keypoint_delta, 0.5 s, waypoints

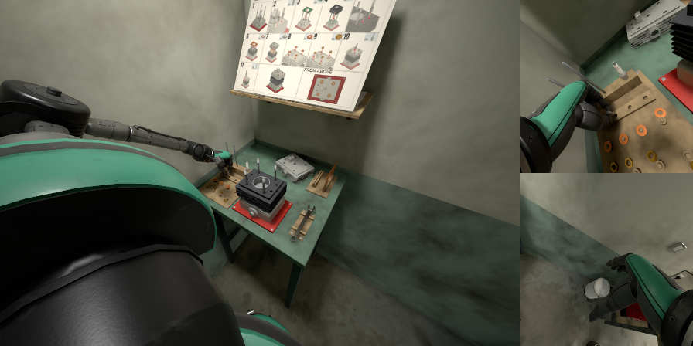R 561 150 -145, 0 100 0, 70 0 71, 96, tips 15 -12 123, 21 106 124, 4 106 125, -13 107 122, -28 104 102. L -166 510 589, 5 100 6, -57 8 -82, 0, tips 15 -37 124, 17 -55 126, 6 -44 67, -10 -40 60, -21 -40 54. Base. Head 45 39. Camera 553, -3 66 75, 100 4 0

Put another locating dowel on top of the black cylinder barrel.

R500500500 L500487500498501496503500503t501494499i500506499m500500500r500499500l500499500 B500500500 E500500
